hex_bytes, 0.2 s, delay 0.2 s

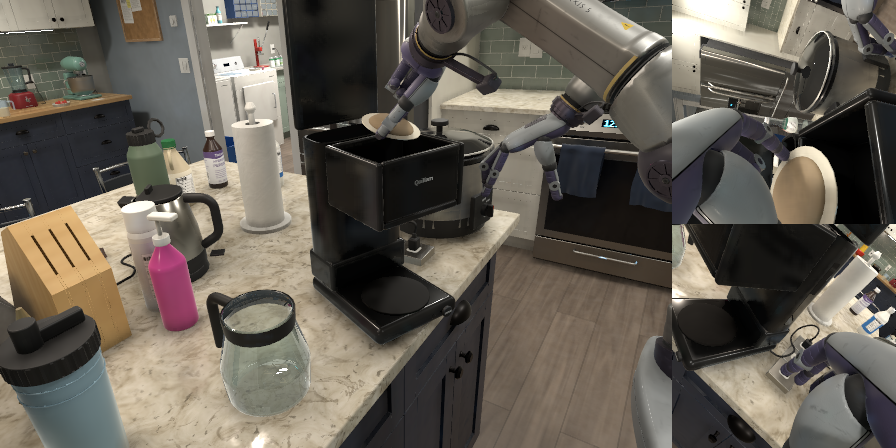R 334 328 826, 1 100 -2, -91 1 42, 106, tips 16 -12 136, 28 115 137, 5 116 138, -18 116 134. L 81 159 752, -54 78 31, -34 14 -93, 48, tips 17 -2 137, 27 -101 138, 5 -32 78, -11 -28 70. Camera 535, -3 41 91, 100 6 0

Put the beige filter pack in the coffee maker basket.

8008008008008008000008008008008008008008008008008008008008D881F9547CA91783FB0C800800800800800800800800800800800800
